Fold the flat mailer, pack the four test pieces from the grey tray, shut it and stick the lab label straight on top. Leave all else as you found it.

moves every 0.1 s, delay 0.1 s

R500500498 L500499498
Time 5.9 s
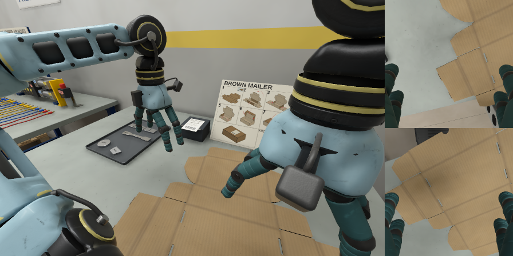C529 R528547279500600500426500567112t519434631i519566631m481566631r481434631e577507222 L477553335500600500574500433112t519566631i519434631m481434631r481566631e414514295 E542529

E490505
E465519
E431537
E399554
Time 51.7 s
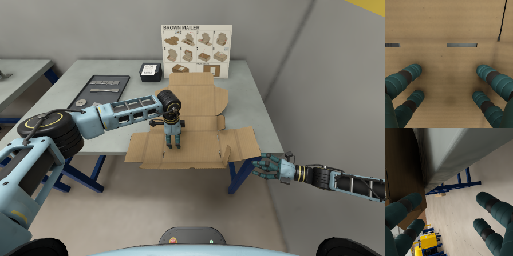C552 R567648317413533537530594486062t519461631i519539631m481539631r481461631e622567255 L480642345501600500500500600062t519539631i519461631m481461631r481538631e420571299 E500552

R489457508498473492500t500499500
R486460511498471488500 Lt500501500
R484462514498472483500
R482464517498474480500e493482527 Lt500501501m500501500
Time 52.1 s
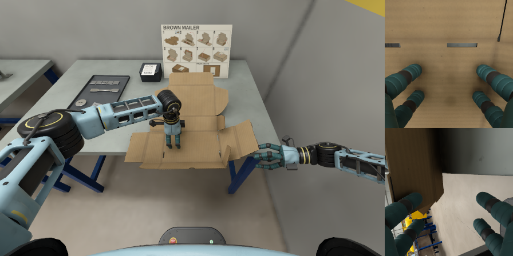C552 R563635319410541512541591495061t518462631i519539631m481539631r481461631e623562256 L480642345500600500500500600062t519539631i519461631m481461631r481538631e420571299 E500552

R479466520499479476500t500498500 Lr500500501
R475468522500485474500
R472470523502490472500
R469472523504495472500 Lt500501500
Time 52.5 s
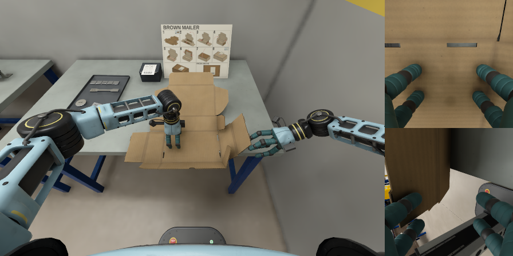C552 R557624324422562492562578506062t518461631i519539631m481539631r481461631e621556264 L480642345500600500500500600062t519539631i519461631m481461631r481538631e420571299 E500552

R466476522506502474500
R463480521509510476500 Lr500501500
R460483519512515479500
R459485517513517481500 Li500497501
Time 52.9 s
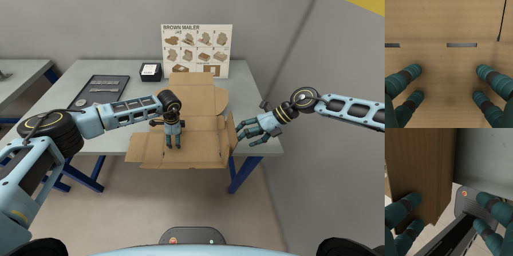C552 R549618330440580496580560509062t518461631i519539631m481539631r481461631e618548271 L480642345500600500500500600062t519539631i519461631m481461631r481538631e420571299 E500552

R456490512512514484500
R455496508509510488500
R459502503507506491500
R468503501504503494500t500501500r500498500 Lt500500501r500501500
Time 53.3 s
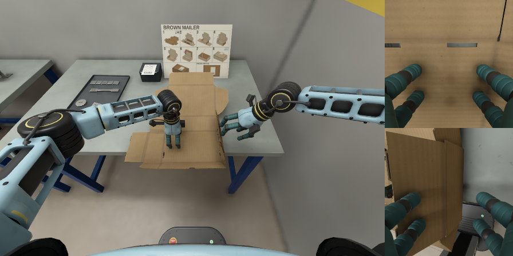C552 R537615335458589515591542502063t518460631i519539631m481539631r481463631e612540278 L480642345500600500500500600062t519539631i519461631m481461631r481538631e420571299 E500552

R492501500500501495500r500497500
R518497501497499496500
R538494502494498497500r500496500 Lt500501500
R548493502492498497500 Lt500501500m500502500
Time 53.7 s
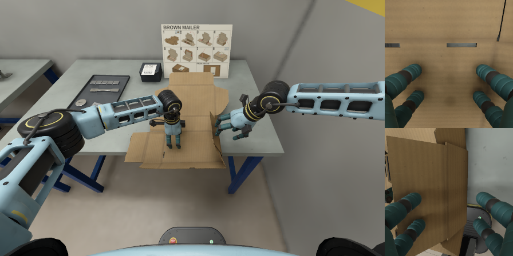C552 R532615335464592518593536501062t518461631i519539631m481539631r481462631e608537282 L480642344500600500500500600062t519539631i519461631m481461631r481539631e421571299 E500552

R550490501490501495500 Lt500500499
R550488500488505492500r500498501 Lt500499500
R549485498486509489500 Lt500499500
R548485496486511488500e505499492 Lt500500501
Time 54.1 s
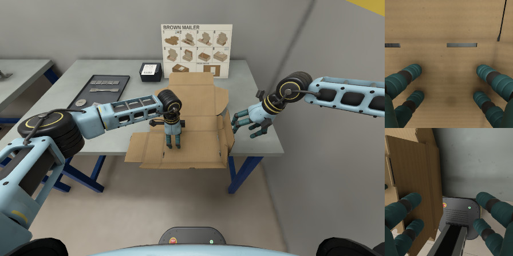C552 R547613336468594509595532497062t518461631i519539631m481539631r481460631e613539276 L480642344500600500500500600062t519539631i519461631m481461631r481539631e420571299 E500552

R536487497489509490500r500501500e503502496
Re502502498
R508497499
R502500500498501498500
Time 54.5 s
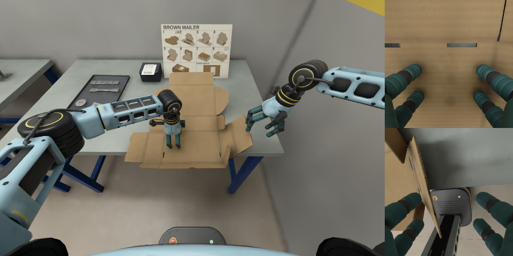C552 R560608335479598500597521484062t518461631i519539631m481539631r481460631e614539273 L480642344500600500500500600062t519539631i519461631m481461631r481539631e420571299 E500552

R500500500
hold
R498499500500501500500t500495500i500505500m500505500r500496500 Lm500502501r500500501
R491498499499510498500t500483500i500517500m500517500r500484500 Lt500499500
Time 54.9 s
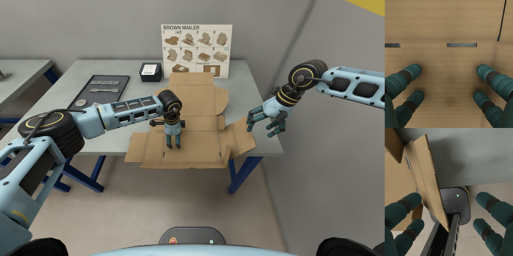C552 R561609334480598499597520484062t518461631i519539631m481539631r481460631e614539274 L480642344500600500500500600062t519539631i519461631m481461631r481539631e420571299 E500552

R483495497497521496500t500476501i500526500m500527500r500474500
R477493495495530494500t500481500
R473492494495535493500t500488499
R472493494495536493500r500495499 Lm500502500
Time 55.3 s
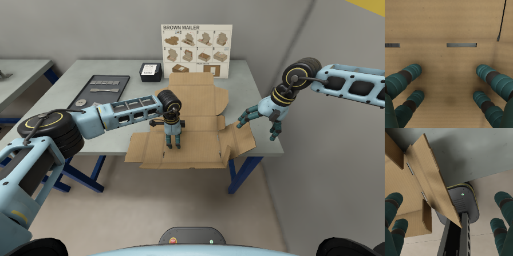C552 R557607333484599500591515462110t518437632i519563631m481564632r481437632e613537275 L480642344500600500500500600062t519539631i519461631m481461631r481539631e420571299 E500552

R471493493495537493500e481483516
R470496491495537494500e479482516 Li500498500
R468498489496537494500
R466502486497537495500
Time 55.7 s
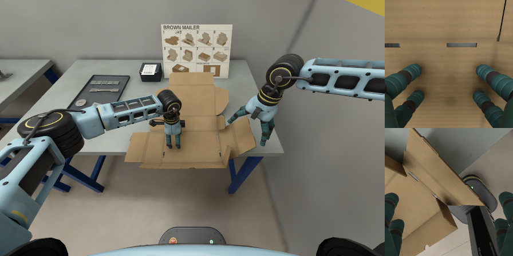C552 R548605331491600500570506429112t518434631i519566631m481567631r481434631e608532280 L480642344500600500500500600062t519539631i519461631m481461631r481539631e420571299 E500552

R464505483498538496500
R463508480498538496500 Li500498501r500500499
R462511479498537497500 Lr500500499
R459515478498535497500 Lr500500499
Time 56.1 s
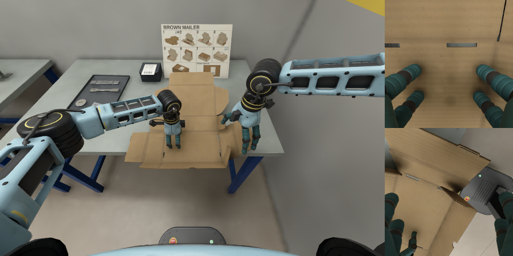C552 R537607326497600500536501407112t518434631i519566631m481567631r481434631e600528285 L480642344500600500500500600062t519539631i519461631m481461631r481539631e420571299 E500552

R457521478499532498500e463493521 Lr500500501
R456529481499523498500 Lr500500501
R459536484
R469537490500506500500
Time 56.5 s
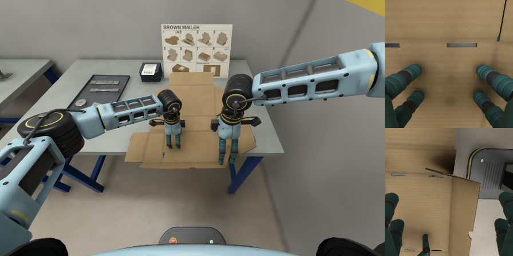C552 R526612320500600500506500400112t518434631i519566631m481567631r481434631e589525292 L480642344500600500500500600062t519539631i519461631m481461631r481539631e420571299 E500552

R482536494 Li500498501
R493533498
R498532499
R499531502
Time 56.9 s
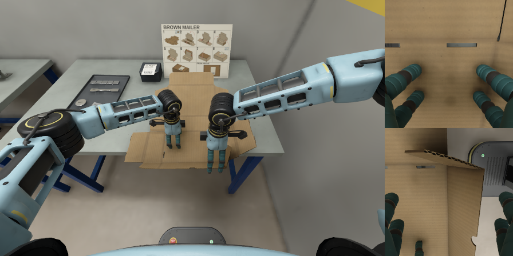C552 R519625317500600499501499400112t518434631i519566631m481567631r481434631e581529297 L480642344500600500500500600062t519539631i519461631m481461631r481539631e421571299 E500552

R499530505
R499526511 Li500499501
R499522517
R499520519e498523506
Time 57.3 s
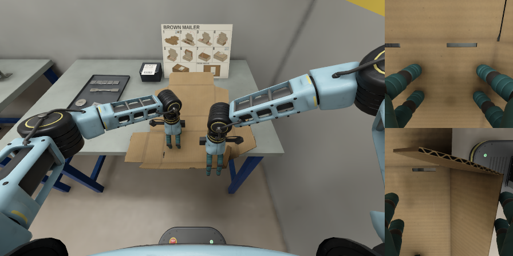C552 R518634319500600499501499400112t518434631i519566631m481567631r481434631e578535300 L480642344500600500500500600062t519539631i519461631m481461631r481539631e421571299 E500552

R500519518m500497501e499523505
R500520516i500493504m500491504
R499521512i500488506m500486506 Li500497501
R497520509502501500500i500484507m500482508 Li500496501m500497501
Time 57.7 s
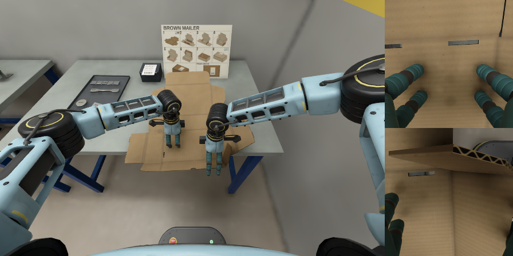C552 R519639323500600498502498400112t518434631i519578625m481579624r481434631e578541302 L479642345500600500500500600060t519539631i519464631m481465631r481541631e420571300 E500552

R497519507i500481508m500478509 Lt499498501i500495501m500495501r500497500
R498514506i500482507m500477509 Li500494501m500493501
R498509505i500483506m500476509 Li500493501m500491501r500496500
Ri500483507m500475510 Li500492501m500490501r500498500
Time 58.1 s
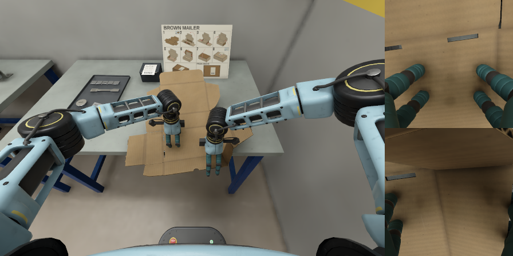C552 R519643324499600499503499400112t518432630i519571629m481575626r481432630e577544303 L479642345500600500500500600058t519540632i519465631m481467631r481539631e421571300 E500552

Rt500503501i500483506m500473509r500503501 Lt500498500i500490501m500489501r500500499
Rt500504502i500483507m500472510 Li500489500m500488500r500501500
Ri500482506m500471509r500505502 Li500489500m500487500
R498505507t501506503m500470510r500506503 Lt500498499i500488500
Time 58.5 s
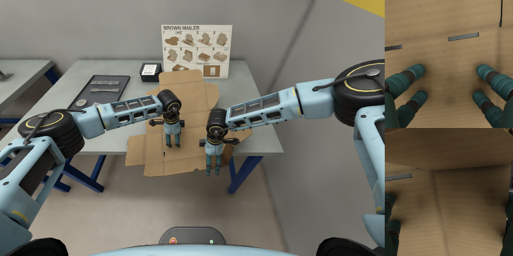C552 R519643324499600500504500400112t518430629i519569630m481573628r481430629e577544303 L479642346500600500500500600059t519540632i519464631m481464631r481539631e421571300 E500552

R501500504499496500500t501507503i500482505m500469509r500507503 Lm500490500
R504493500499489500500t501508503i500483505m500468509r500508503 Li500488500
R504486503499488499500t500508503m500469508r500508503 Lt499498500m500494500
R502481508500492499500t500506502 Lt499499500i500487500m500497500
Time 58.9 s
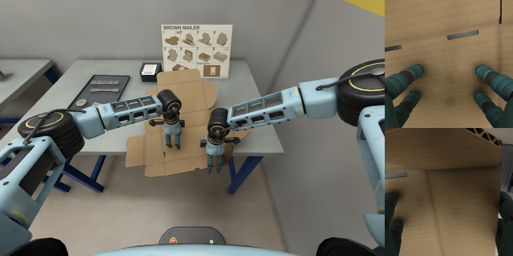C552 R519642323499600500509500400111t519433631i519560633m481564632r481433631e578543302 L479642345500600500500500600058t519538631i519463631m481456631r481540631e421571299 E500552

R500479515t500499500i500497501m500483504r500499500 Lm500500501
R498479520t500497499i500505499m500489502r500497499 Lt500501501m500502501
R496481523t500496499i500512497m500498501 Li500489501m500503501
R496483524t500498499i500513496m500505499 Lm500505500
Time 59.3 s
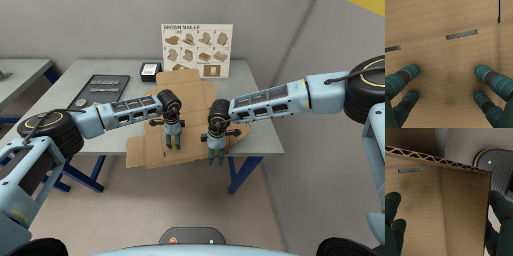C552 R520636326499600499516500401103t519436632i519554635m481544637r481436632e580541301 L480642345500600500500500600065t518537631i519456631m481454631r481540631e421571299 E500552

R496486525m500510498 Lm500499500r500498500
R496490525m500513497 Lt500496500i500508500m500507500r500491500
R497501517m500513496 Lt500491499i500517499m500515499r500484498
R499513507m500511496 Lt500487498i500523498m500521499r500478497
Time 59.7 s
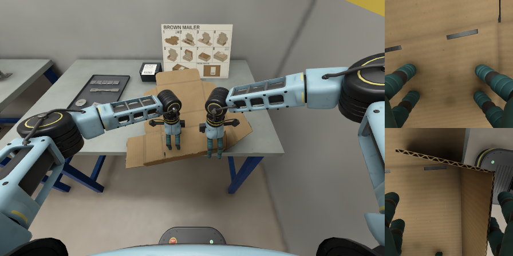C552 R518631334500600499516499401112t519434631i519565632m481556635r481435632e578541301 L480642344500600500500500600067t519538631i519455631m481455631r481539631e421571299 E500552

R500522497m500508497 Lt500489499r500482498
R502526493m500506498 Lt500496500i500516499m500513499r500494499
R501525492m500504498 Lt500502501i500506500m500509500r500505501
R501522493 Lt500505501i500498501m500506500r500509502
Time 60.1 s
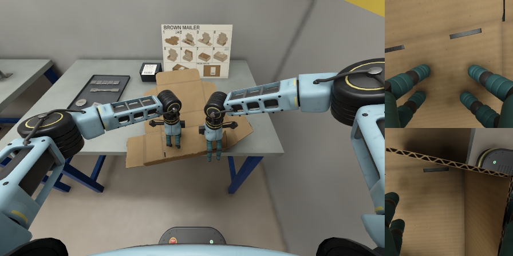C552 R518636334500600499516500401112t519434631i519566631m481566631r481435631e576544303 L480642344500600499500501600042t519529630i519471630m481463630r481522629e421571299 E500552

R501519496 Lt500506501i500495501m500504500r500510501
R500519498m500499501 Lt500507501i500493501m500502500r500509501
R500515500m500497502 Li500492501m500501500r500510501
R500511502m500496502 Lt500507501i500491501m500500501
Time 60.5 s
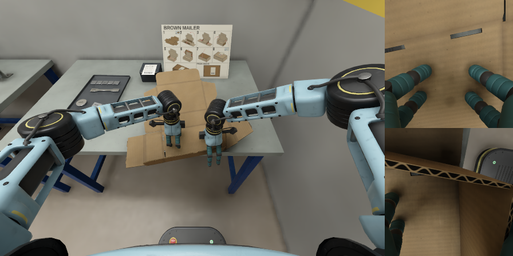C552 R519642332500600499516499401112t519434631i519567631m481570629r481435631e576546304 L480642345500600500500500600041t519530630i519473630m481464630r481529630e421571300 E500552

Rm500495502 Lm500499501r500507501
Rt499500500i500499500 Lt500507501i500491501r500507501
Rm500496502
Rr500499500 Lm500498501
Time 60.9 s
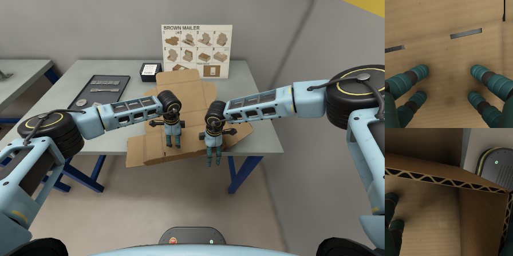C552 R519643333499600501516501401112t519434631i519566631m481567630r481434631e576547304 L480642345500600500500500600047t519533630i519469630m481464630r481532630e421571300 E500552

Rm500497501
Li500494501
L498509501500499500500
Rr500499499 L495494501500493500500
L490476500500487500500
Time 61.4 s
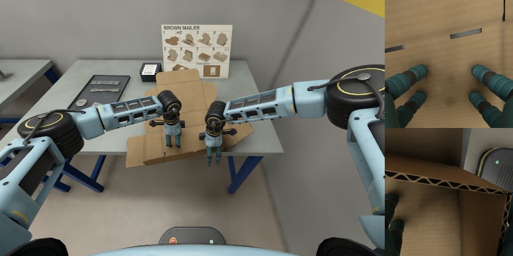C552 R519643333499600501515502401112t519434631i519565631m481565631r481434631e576547304 L480642345501600500500500600049t519534630i519468630m481464630r481533630e420571300 E500552

L482460495
Rm500500501 L476452487501496499500t500502500i500497500m500498500r500503500
Ri500501500 L471460478502511498500
L468472472502524497500m500499500
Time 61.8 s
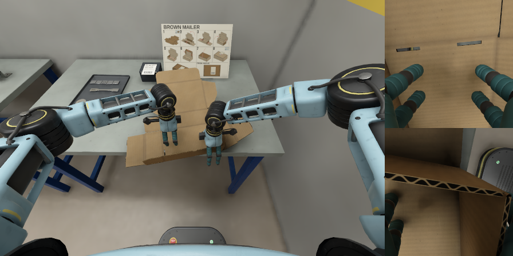C552 R519643332499600502515502401112t519434631i519565631m481565631r481434631e576546302 L477635343501600501490499599059t519538631i519463631m481462631r481537631e414567297 E500552

Rm500500499 L466481468502533496500
Rr500501501 L465486466503537496500
L465487465503539496500
Rt500502501m500501500 L465487465503539496500
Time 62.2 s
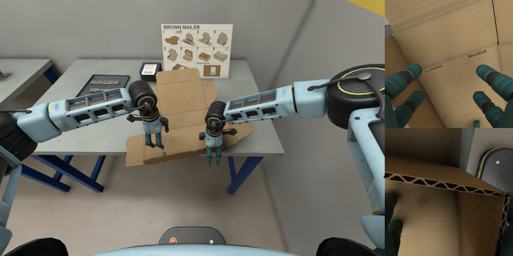C552 R519643332499600502515502401112t519433631i519567631m481565631r481433630e576546302 L465625334505600504519495598061t519539631i519461631m481461631r481539631e399563289 E500552

L468488465503539496500
Rr500502501 L471490464503539496500
L480494462504539495500
Rt499503501 L488497459506539495500e475490462
